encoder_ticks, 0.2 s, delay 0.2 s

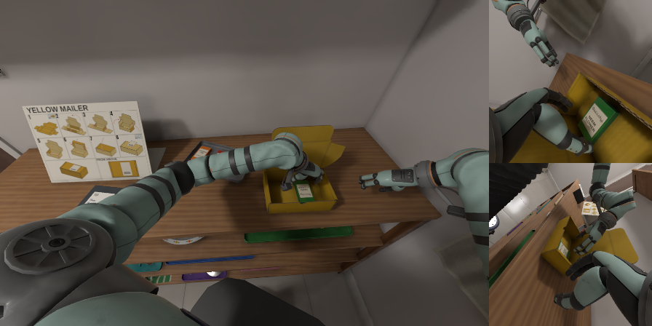R joints 42 33 -11 90 107 -106 -39, 537 -178 979, 34 7 -94, -12 99 3, 35, tips 13 16 104, 17 63 106, 3 63 105. L joints 54 30 -47 99 68 -81 21, 512 11 946, 22 11 -97, -46 89 0, 65, tips 13 0 105, 18 -78 105, 3 -78 105. Torso joints 292. Base. Head 24 43. Camera 110 32 1421, 61 30 -73, 41 -91 -3
2526,2425,1922,3069,3262,845,1605,35,13,16,104,17,63,106,3,63,105,2668,2384,1509,3171,2820,1130,2287,65,13,0,105,18,-78,105,3,-78,105,292,0,0,2048,2325,2534

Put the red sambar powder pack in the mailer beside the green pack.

2526,2425,1922,3069,3262,844,1605,35,13,15,104,17,63,106,3,64,105,2570,2591,1576,3426,2887,1063,2412,65,13,-1,105,18,-78,105,3,-78,105,292,0,0,2048,2325,2534
